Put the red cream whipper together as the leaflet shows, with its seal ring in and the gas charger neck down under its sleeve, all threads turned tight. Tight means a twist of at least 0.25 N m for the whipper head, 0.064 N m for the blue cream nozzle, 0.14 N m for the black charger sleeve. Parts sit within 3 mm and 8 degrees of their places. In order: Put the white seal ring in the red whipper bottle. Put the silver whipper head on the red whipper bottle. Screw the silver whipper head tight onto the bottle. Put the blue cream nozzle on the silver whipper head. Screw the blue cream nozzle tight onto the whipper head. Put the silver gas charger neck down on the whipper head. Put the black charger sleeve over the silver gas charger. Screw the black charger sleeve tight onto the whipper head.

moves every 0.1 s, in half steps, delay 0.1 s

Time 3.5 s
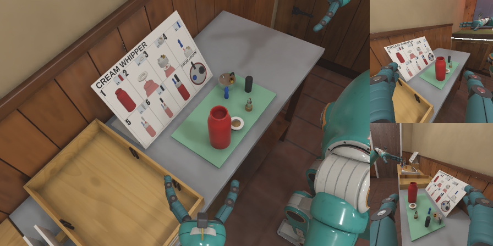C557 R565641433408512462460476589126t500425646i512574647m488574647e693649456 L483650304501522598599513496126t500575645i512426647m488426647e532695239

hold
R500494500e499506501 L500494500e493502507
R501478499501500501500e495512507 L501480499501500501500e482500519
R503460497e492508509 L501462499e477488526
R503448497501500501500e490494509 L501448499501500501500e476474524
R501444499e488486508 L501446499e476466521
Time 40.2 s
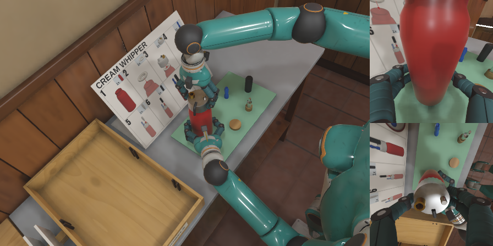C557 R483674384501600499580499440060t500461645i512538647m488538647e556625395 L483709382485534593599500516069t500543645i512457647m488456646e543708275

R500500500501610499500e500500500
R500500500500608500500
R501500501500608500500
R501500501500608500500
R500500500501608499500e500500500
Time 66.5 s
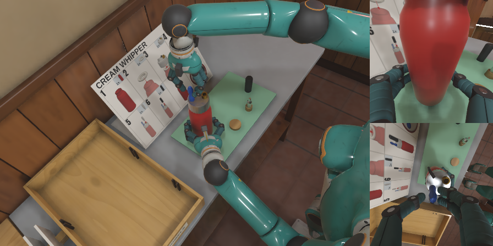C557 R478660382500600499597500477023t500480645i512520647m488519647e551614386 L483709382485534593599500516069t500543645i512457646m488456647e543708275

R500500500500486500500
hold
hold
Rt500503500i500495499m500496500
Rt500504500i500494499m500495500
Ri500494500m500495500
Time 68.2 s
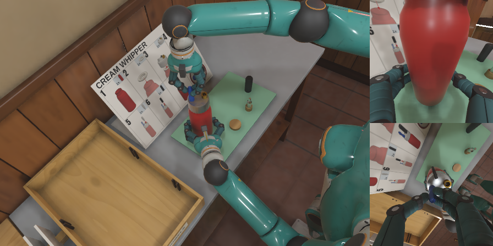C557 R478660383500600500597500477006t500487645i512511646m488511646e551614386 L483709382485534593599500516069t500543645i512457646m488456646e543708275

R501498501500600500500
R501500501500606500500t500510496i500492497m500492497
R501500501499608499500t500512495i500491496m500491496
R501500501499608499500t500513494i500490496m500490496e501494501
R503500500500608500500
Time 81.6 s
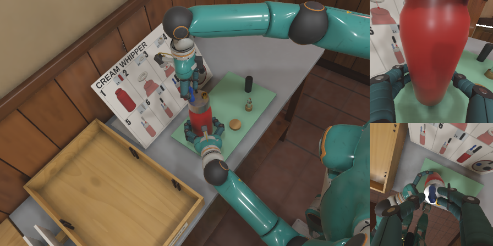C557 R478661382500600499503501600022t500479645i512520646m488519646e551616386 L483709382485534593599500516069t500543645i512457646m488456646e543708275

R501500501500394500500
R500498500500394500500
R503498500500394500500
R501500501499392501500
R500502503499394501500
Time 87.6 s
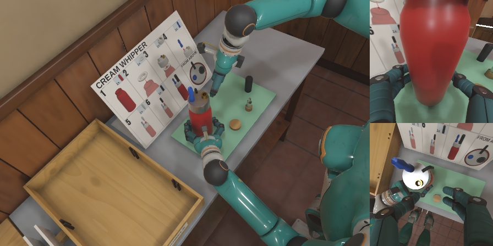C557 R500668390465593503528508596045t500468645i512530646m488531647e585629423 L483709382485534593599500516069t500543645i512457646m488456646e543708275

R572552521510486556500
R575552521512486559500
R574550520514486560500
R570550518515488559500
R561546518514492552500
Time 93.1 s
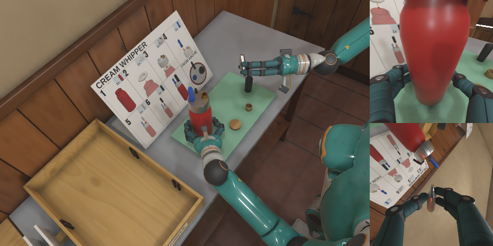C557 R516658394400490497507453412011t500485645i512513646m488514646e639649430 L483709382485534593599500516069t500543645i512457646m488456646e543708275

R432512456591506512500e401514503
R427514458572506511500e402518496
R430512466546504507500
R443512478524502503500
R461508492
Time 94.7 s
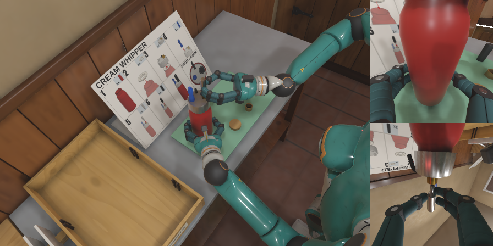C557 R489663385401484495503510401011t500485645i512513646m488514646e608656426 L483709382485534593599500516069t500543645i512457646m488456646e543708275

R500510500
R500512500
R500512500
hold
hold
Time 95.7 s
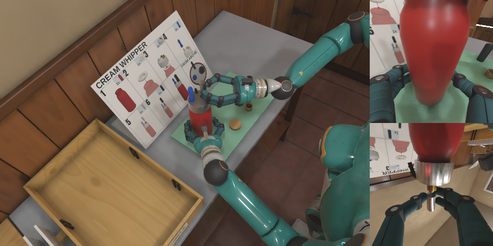C557 R489666385401484495503509400014t500483646i512513646m488515647e609659425 L483709382485534593599500516069t500543645i512457646m488456646e543708275

Rt500497500i500504500m500504500
Rt500493500i500509500m500508500
R507500499t500485500i500519500m500515500
R517498501t500485500i500518500m500515500
R528496502i500512500e522488510
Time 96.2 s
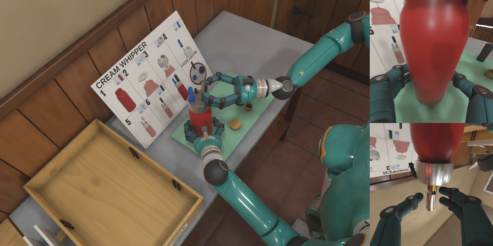C557 R491666385401485495503510401043t500469646i512530647m488529647e610658426 L483709382485534593599500516069t500543645i512457646m488456646e543708275

R539496505501500499500i500504500
R553502517509500486500
R563510532516500470500
R560512540527498455500
R551520545533496444500e530344527
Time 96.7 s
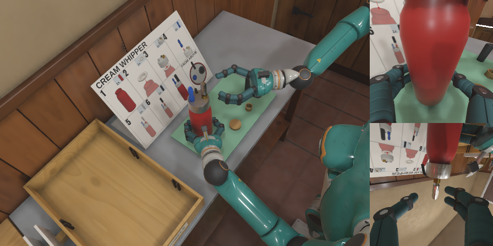C557 R505668391400506495506520402052t500465646i512534647m488534647e623642432 L483709382485534593599500516069t500543645i512457646m488456646e543708275

R537520545532494442500
R530518543529494445500e500362497
R526516538527492446500e491378487
R523516535523488447500e477382477
R519516534521486449500e461382468
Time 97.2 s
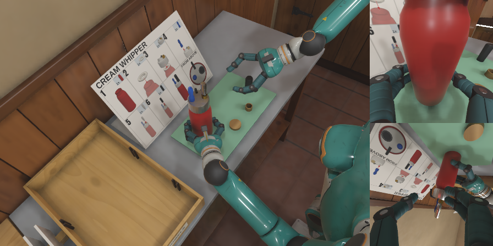C557 R514674402416554495528536411052t500465646i512534647m488534647e622606432 L483709382485534593599500516069t500543645i512457646m488456646e543708275

R515514529520488456500e451384460
R514512525516488461500e438390448
R514514522514488461500e420384429
R510508526513492467500e413394417
R506502524511496479500e441436443
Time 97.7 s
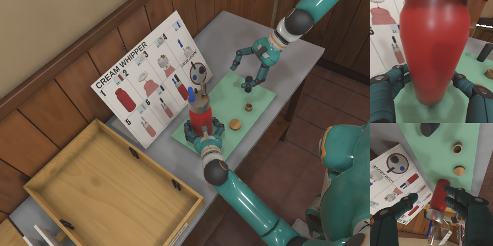C557 R518677409440580496550534420052t500465646i512534647m488534647e605577417 L483709382485534593599500516069t500543645i512457646m488456646e543708275

R506504516506496486500e473476476
R507508507504494486500e494502500
R504506504502494487500
R504504504502494487500
R505504509503496489500
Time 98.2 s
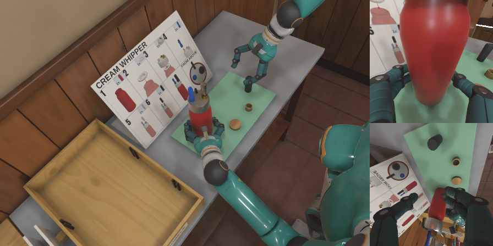C557 R520678412450587497558530424052t500465646i512534647m488534647e604578416 L483709382485534593599500516069t500543645i512457646m488456646e543708275

R505506509503496489500
R504504507503494489500
R505504509503494489500
R504504510503496489500e495514507
R506510516505492479500e494526514
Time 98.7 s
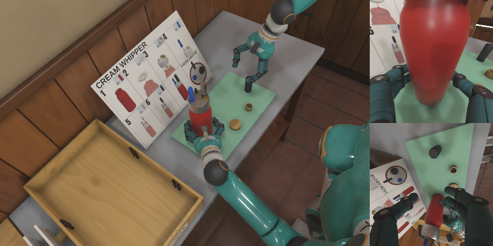C557 R521680414460592498564526428052t500465646i512534647m488534647e604581419 L483709382485534593599500516069t500543645i512457646m488456646e543708275

R517522534509484459500e476548518
R524534548510476448500e454554512
R526544550507476451500
R523548541505484463500
R513542523502492482500e477540507
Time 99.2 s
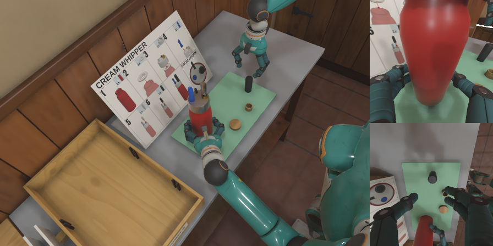C557 R528689425498600500581502441052t500465646i512534647m488534647e594594421 L483709382485534593599500516069t500543645i512457646m488456646e543708275

R505532509e497532511
R503516503
hold
hold
R500514500t500503500i500498500m500497500
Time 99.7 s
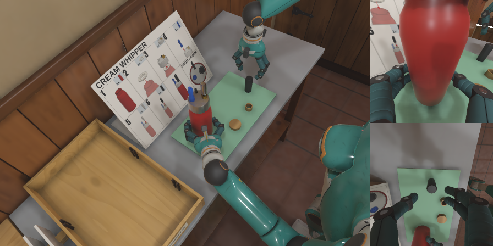C557 R529693426500600500582500442052t500465646i512534647m488534647e593598423 L483709382485534593599500516069t500543645i512457646m488456646e543708275

R500526500499500501500t500506500i500495500m500495500
R500536500m500495500
R500542500t500506500i500495500m500495500
R500538500t500506500i500495500m500495500
R500526500t500506500i500495500m500495500
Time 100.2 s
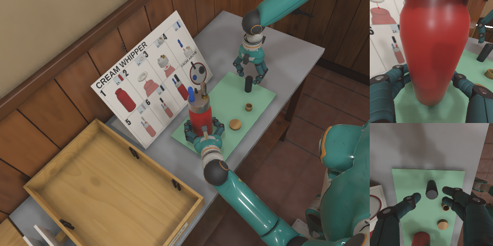C557 R529703426500600500582500442038t500472646i512528647m488528647e591604424 L483709382485534593599500516069t500543645i512457646m488456646e543708275

R500512500t500506500i500495500m500495500
R500506500t500506500i500495500m500495500
Rt500506500i500495500m500495500
R500500500t500506500i500495500m500495500
Rt500506500i500495500m500495500
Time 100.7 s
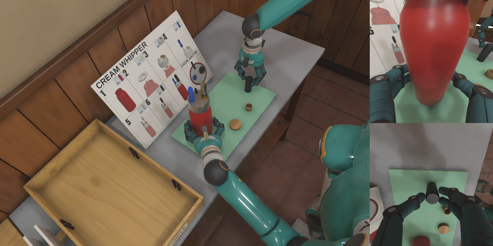C557 R529705426500600500582500442022t500481646i512521647m488520647e591605424 L483709382485534593599500516069t500543645i512457646m488456646e543708275

Rt500503500i500495500m500495500
Rt500503498i500498499m500498499
Rt500506497i500496498m500496498
Rt500510496i500495498m500495498
Rt500509497m500494498
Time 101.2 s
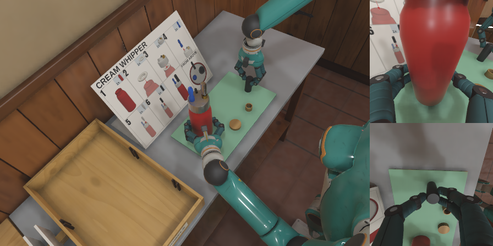C557 R529705426500600500582500442019t500483645i512519646m488519647e591605424 L483709382485534593599500516069t500543645i512457646m488456646e543708275

hold
Ri500494498
R500498500t500509497i500493498m500493498
R500484500t500514494i500489496m500489496e503486497
R500466500t500515494e507476496
R497444497i500488496m500488496e512466495
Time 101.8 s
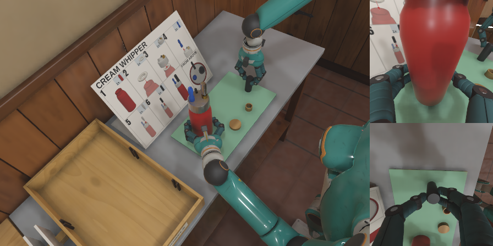C557 R529702426500600500582500442017t500484645i512519646m488518646e591602423 L483709382485534593599500516069t500543645i512457646m488456646e543708275

R495426494e516460494
R489412488500498500500e513456491
R483404483500494500500e509456486
R479402479500494500500e504458483
R474402477500494500500e497458479
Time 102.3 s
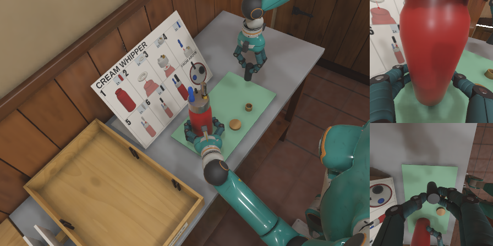C557 R526680423499600500583501444017t500484645i512519646m488518646e595591420 L483709382485534593599500516069t500543645i512457646m488456646e543708275

R473406473500492500500e491460475
R472406471500490500500
R468406470500492500500
R467412466500492497500
R459418457500492497500e464472460
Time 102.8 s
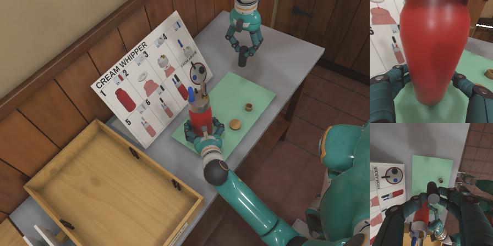C557 R518654416499600500587501451017t500484645i512519646m488518646e591582414 L483709382485534593599500516069t500543645i512457646m488456646e543708275

R450426450500492500500e456474454
R444440443500492500500e446486452
R437452436500492500500e441496448
R430470431500494500500e432506442
R429480429500494500500e429512435
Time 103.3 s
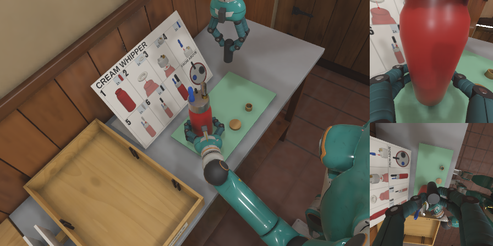C557 R503638401500600500590500457017t500484645i512519646m488518646e576579400 L483709382485534593599500516069t500543645i512457646m488456646e543708275

R436486434e436516437
R445492442e445520442
R458500459e462518454
R473500473e475512469
R487506488
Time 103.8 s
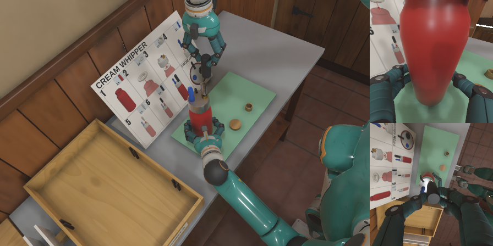C557 R488635386500600500591500459017t500484645i512519646m488518646e562584386 L483709382485534593599500516069t500543645i512457646m488456646e543708275

hold
hold
hold
R500506497501484499500
R497516494500470497500
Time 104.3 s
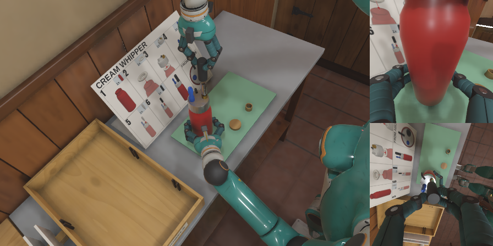C557 R487636385500600500593500463017t500484645i512519646m488518646e562584386 L483709382485534593599500516069t500543645i512457646m488456646e543708275

R497536494499472496500
R499552496500482497500
R500558497
R500552500500498500500e499512511
R500544500e498510507
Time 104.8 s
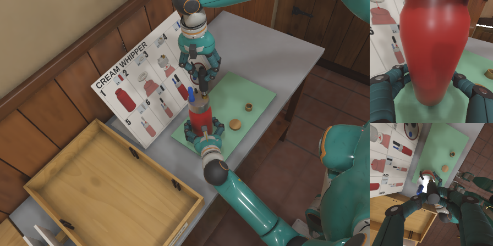C557 R487649384503600500597498477017t500484645i512519646m488518646e560589388 L483709382485534593599500516069t500543645i512457646m488456646e543708275

R500532500e500508506
R500524500
R500522500
R500514500
hold
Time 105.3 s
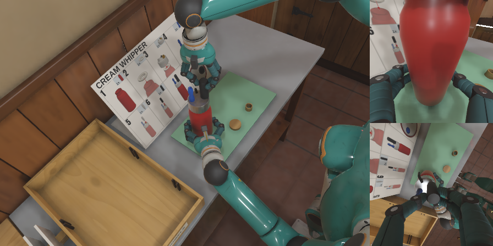C557 R487655384502600500597498477017t500484645i512519646m488518646e560591389 L483709382485534593599500516069t500543645i512457646m488456646e543708275

hold
R501502501500524500500t500516494i500487496m500488496
R501502501500554500500t500516493i500486495
R501502501500584500500e504490496
R501504501499604501500
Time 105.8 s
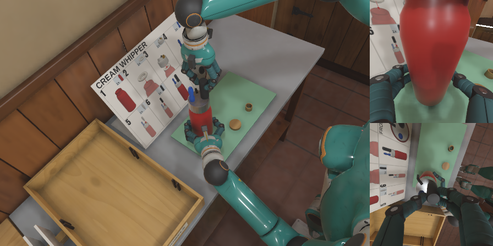C557 R487655384502600499583498445017t500484645i512519646m488518646e560591389 L483709382485534593599500516069t500543645i512457646m488456646e543708275

R501504501499614501500e506482495
R503504503499614499500
R504502502499612499500e506480492
R504502502500612500500
R504504499500610500500
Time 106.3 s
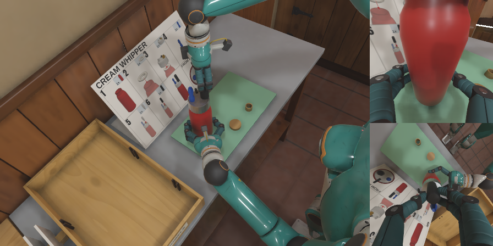C557 R488655385499600497495497400016t500484645i512519646m488518646e562586388 L483709382485534593599500516069t500543645i512457646m488456646e543708275

R504504499500610500500
R504502499500608500500e508492506
R503504500500610500500
R501504499500610500500
R503504497500610500500e503494500
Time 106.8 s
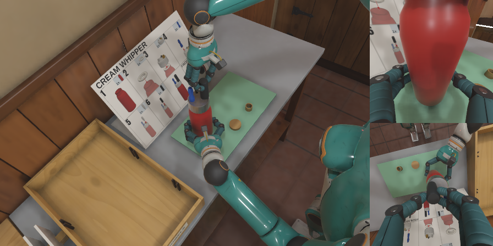C557 R488655385496600499412496453016t500484645i512519646m488518646e564582387 L483709382485534593599500516069t500543645i512457646m488456646e543708275

R502502496500608500500
R500504497499610501500e499500501
R500504497500608500500
R500502497500610500500e497504500
R499502496500610500500
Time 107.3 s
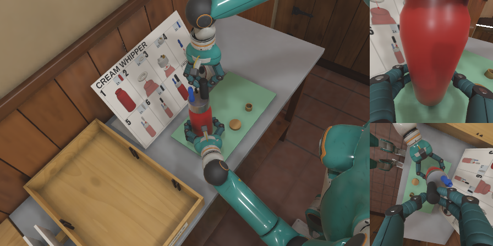C557 R489655384496600502413495549016t500484645i512519646m488518646e564582387 L483709382485534593599500516069t500543645i512457646m488456646e543708275

R499504499500614500500e497508500
R499504499500614500500e493514504
R497502500500616500500
R497502500500616500500e492512497
R497502500500616500500
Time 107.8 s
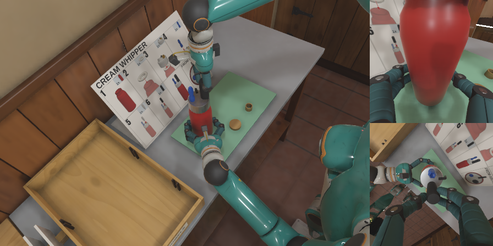C557 R488655383499600504501496600016t500484645i512519646m488518646e562584386 L483709382485534593599500516069t500543645i512457646m488456646e543708275

R496504501500614500500e493512495
R496504501500614500500
R497502503500608500500
R499502501500588500500
R499504501500562500500
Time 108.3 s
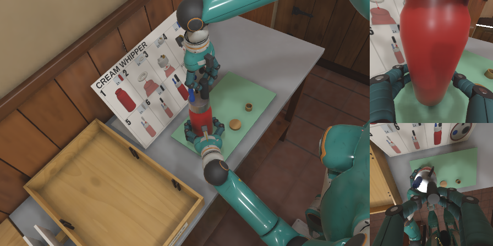C557 R487655383502600503583497555016t500484645i512519646m488518646e560586384 L483709382485534593599501516069t500543645i512457646m488456646e543708275

R500504500500532500500
R501502501
hold
hold
R500504500500504500500t500509497i500492498m500493498
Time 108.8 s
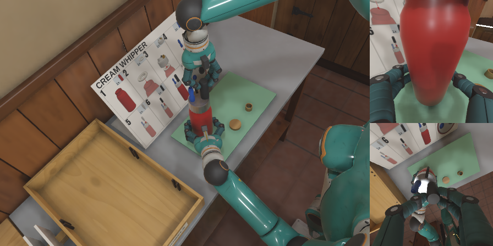C557 R487655383502600502590497543016t500484645i512519646m488518646e560586384 L483709382485534593599501516069t500543645i512457646m488456646e543708275

R500504500500508500500t500501500i500499500m500499500
Rt500499500i500501500m500501500
R501504501500496500500t500498500i500503500m500503500
R501502501500474500500t500497500i500504500m500504500
R501500501499448501500t500493500i500506500m500506500
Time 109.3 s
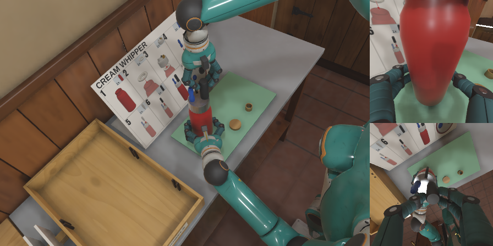C557 R487655383502600502589497546023t500481646i512521646m488521646e560586384 L483709382485534593599500516069t500543645i512457646m488456646e543708275

R503498500497422503500t500492499i500504500m500504500
R503498500497402503500t500495499i500501500
R501498501499394501500t500498500
R501498501497392500500e503510516
R500498500499392499500
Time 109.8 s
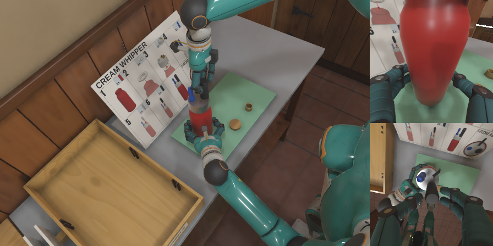C557 R488655384499600501522499598033t500474645i512524646m488524646e562588390 L483709382485534593599500516069t500543645i512457646m488456646e543708275

R500500500500390500500
R500500500500392500500
R501500501500394500500e501510510
R500500500500392500500
R500500500500392500500
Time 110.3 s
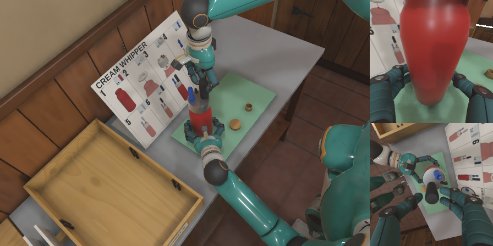C557 R488655384499600501429499570033t500474646i512524646m488524646e562592394 L483709382485534593599500516069t500543645i512457646m488456646e543708275

R501502501501392499500e500514508
R501500501501390499500
R500500500500392500500
R499502501500392500500e498512507
R500500500501392499500
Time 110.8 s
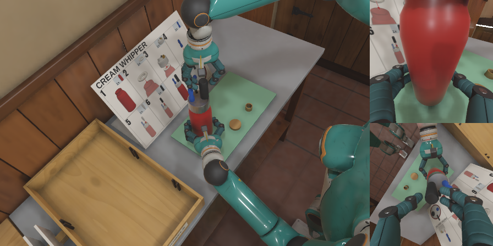C557 R488655384499600500403499478033t500474646i512524646m488524646e562596396 L483709382485534593599500516069t500543645i512457646m488456646e543708275

R500498500501390499500
R500500500500392500500e497510505
R499502501500392500500
R499500501501392499500
R499500501501392499500e497508500
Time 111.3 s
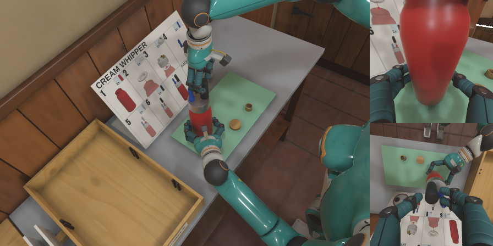C557 R488655384499600501468500405033t500474646i512524646m488524646e562599398 L483709382485534593599500516069t500543645i512457646m488456646e543708275

R499500499500392500500
R499500499500392500500
R500502500501392499500e499508501
R499500499501392499500
R499498499500392500500
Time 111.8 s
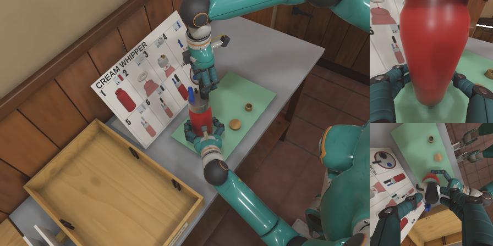C557 R488655384499600501563501422033t500474646i512524646m488524646e561601398 L483709382485534593599500516069t500543645i512457646m488456646e543708275

R499500499500394500500e500508503
R500500500501408501500
R500500500500426500500
R500500500500458500500
R499500499500486500500
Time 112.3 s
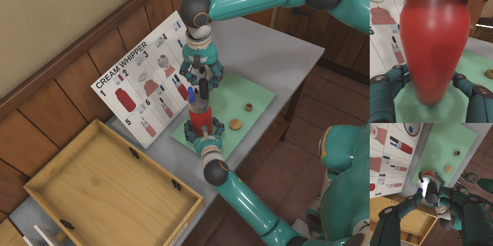C557 R488655384499600500599501484033t500474646i512524646m488524646e561603399 L483709382485534593599500516069t500543645i512457646m488456646e543708275

hold
hold
R501502501t500504500i500497500m500496500
Rt500505500i500496500
Rt500505500i500496500m500496500
Rt500505500i500496500m500495500
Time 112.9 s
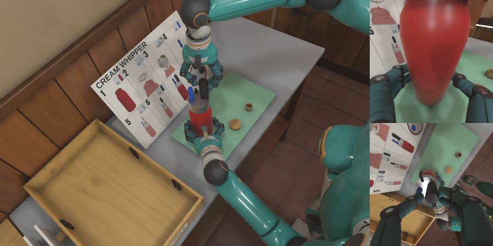C557 R488655384499600500599501485026t500478646i512522646m488521646e561603399 L483709382485534593599500516069t500543645i512457646m488456646e543708275

Rt500505500i500496500
Rt500502500i500496500m500496500
Rt500499500i500496500m500500501
Rt500507498i500496499m500496499
Rt500514495i500492497m500491497
R500500500500504500500
R500500500500524500500
